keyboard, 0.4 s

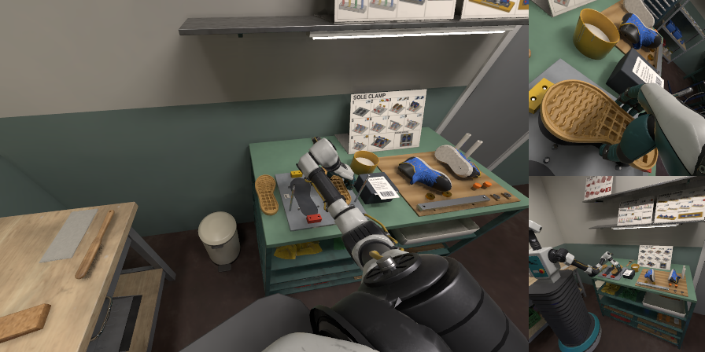R 298 601 546, 0 100 0, 99 0 16, 66, tips 15 8 125, 22 90 126, 4 88 125, -13 87 122, -28 86 110. Base. Head -30 45. Camera 671, 0 71 70, 100 0 0

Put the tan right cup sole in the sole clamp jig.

> d1 f10 s1 q1 x15
